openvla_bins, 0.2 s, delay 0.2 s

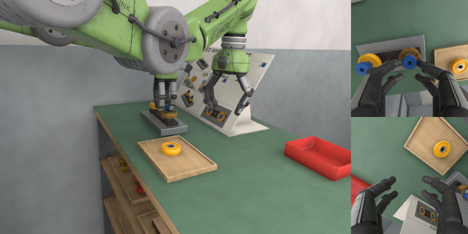R 136 -29 651, -4 94 33, -90 -18 40, 55, tips 18 -36 147, 18 35 147, -18 35 147, -18 -35 147. L -38 -38 804, -5 94 33, 28 33 -90, 26, tips 18 20 147, 18 -22 147, -18 -21 146, -18 21 146. Base. Camera 323, 5 -94 -33

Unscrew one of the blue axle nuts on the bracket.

128 128 128 128 128 128 112 128 128 128 128 128 128 128 128 128 128 128 128 128 128 127 129 111 122 0 128 112 121 128 151 117 128 149 118 128 107 118 128 128 128
